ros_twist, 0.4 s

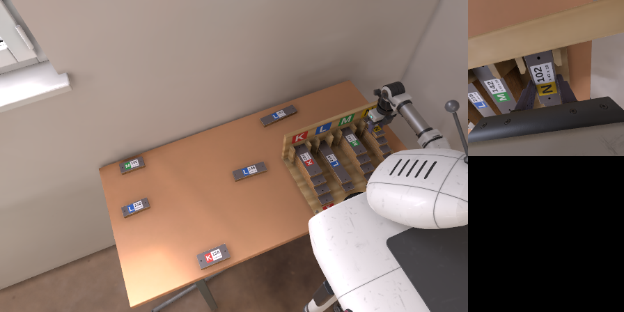R 638 -414 104, 0 0 -100, 1 -100 0, 41. Base. Camera 11 433 1322, 51 -17 -84, -38 -93 -5

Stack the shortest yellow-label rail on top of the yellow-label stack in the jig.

twist: {linear: {x: 0.011, y: -0.002, z: -0.010}, angular: {x: 0.00, y: 0.00, z: 0.00}}
gripper: {position: 0.056}
cmd_vel: {linear: {x: 0.000, y: 0.000}, angular: {z: 0.000}}
